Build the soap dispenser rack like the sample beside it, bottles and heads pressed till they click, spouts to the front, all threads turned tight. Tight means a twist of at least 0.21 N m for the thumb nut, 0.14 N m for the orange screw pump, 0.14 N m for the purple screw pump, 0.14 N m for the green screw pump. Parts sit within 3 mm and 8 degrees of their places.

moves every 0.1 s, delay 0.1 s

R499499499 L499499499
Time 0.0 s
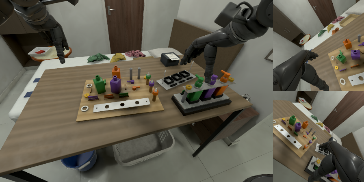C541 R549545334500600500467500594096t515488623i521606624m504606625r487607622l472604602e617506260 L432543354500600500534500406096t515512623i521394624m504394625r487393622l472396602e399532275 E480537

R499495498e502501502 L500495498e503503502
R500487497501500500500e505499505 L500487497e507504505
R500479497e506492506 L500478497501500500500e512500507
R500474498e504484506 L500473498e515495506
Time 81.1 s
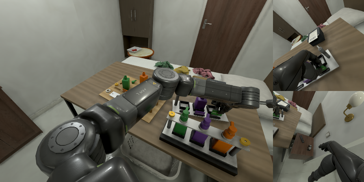C538 R619548213500600500582500558096t515488623i521606624m504606625r487607622l472604602e571512126 L607617353501600503473503404000t515460623i524446625m507444624r490457556l478458551e522557338 E554537

L499501500
hold
Lt502493498i498505498m499504499
hold
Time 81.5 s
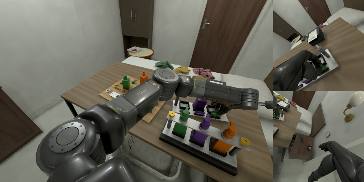C538 R619548213499600500582500558096t515488623i521606624m504606625r487607622l472604602e571512126 L607618353501600504473504404000t515460623i524446625m507444624r490457556l478458551e522558338 E554537

hold
hold
L497498500
L496498500
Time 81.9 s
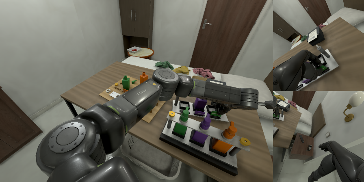C538 R619548213499600500582500558096t515488623i521606624m504606625r487607622l472604602e571512126 L607618353501600503473504404000t515460623i523446625m506445624r490457556l478458551e522558338 E554537

hold
L498499501
hold
hold
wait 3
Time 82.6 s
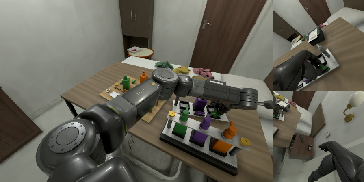C538 R619548213499600500582500558096t515488623i521606624m504606625r487607622l472604602e571512126 L607618353501600503473504404000t515460623i523446625m506445624r490457556l478458551e521558338 E554537

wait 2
L500500500502499502500
L501502499504499505500
L502503497505498506500
L502503497505498506500
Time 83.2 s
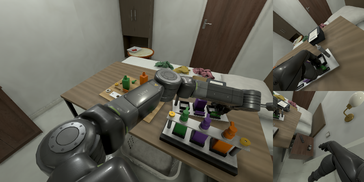C538 R619548213499600500582500558096t515488623i521606624m504606625r487607622l472604602e571512125 L607619353496600507474506404000t515460623i523446625m506445624r490457556l478458551e523558336 E554537

L501504498503499504500t501492497
L499505500
L499504501
L501502500500500499500
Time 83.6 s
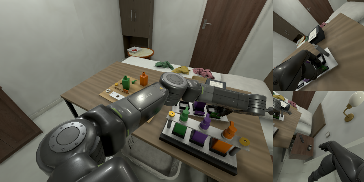C538 R619548213499600500582500558096t515488623i521606624m504606625r487607622l472604602e571512126 L607621353492599510475508404000t515460623i523446625m506444625r490457556l478458551e527559333 E554537

L500502500500500497500
L498504500499500494500
L496505500498500493500
L496506501497500494500
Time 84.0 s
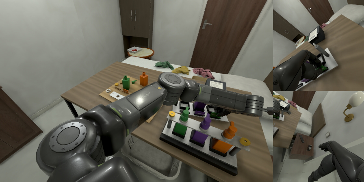C538 R619548213500600500582500558096t515488623i521606624m504606625r487607622l472604602e571512126 L608621353497599510476509403000t515460623i523446625m506444625r490457556l478458551e526560334 E554537

L497505501498500496500
hold
hold
hold
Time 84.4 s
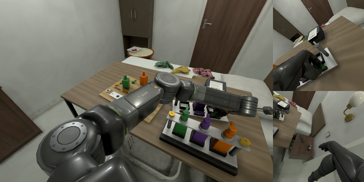C538 R619548213499600500582500558096t515488623i521606624m504606625r487607622l472604602e571512125 L607623353501600508476508403000t515460623i523446625m506444625r490457556l478458551e523561336 E554537

Lt501495499i500504499m500503499
Lt500498500i500501500m500501500
Lt500501500i500499500m500499500
hold
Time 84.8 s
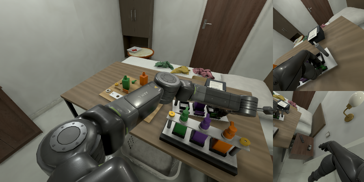C538 R619548213499600500582500558096t515488623i521606624m504606625r487607622l472604602e571512126 L607623353502600508476508403001t515461624i523445625m506444625r490457556l478458551e523561336 E554537

Lt500502500i500498500m500498500
Lt500502500i500498500m500497500
Lm500498500
Lt500502500i500497500m500498500r500502503l500500502
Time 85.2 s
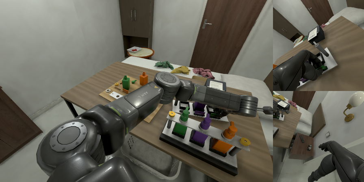C538 R619548213499600500582500558096t515488623i521606624m504606625r487607622l472604602e571512126 L607623353502600508476508403006t515463624i523443625m506441625r490457556l478458551e523561336 E554537

Lt500503500i500497500r500502506l501502505
Lm500499500r500502506l501503505
Lr500500502l501502505
Lt500501501r500500502l500500503
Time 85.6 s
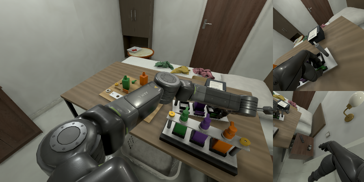C538 R619548213499600500582500558096t515488623i521606624m504606625r487607622l472604602e571512126 L607623353502600508476508403011t515466624i523440625m506440625r490460562l479460556e523561336 E554537

Lt500501501r500500502l500500502
Ll500500502
Lm500499500r500500502e501493500
Lr500500502e503487499
L499499500r500500502e503483498
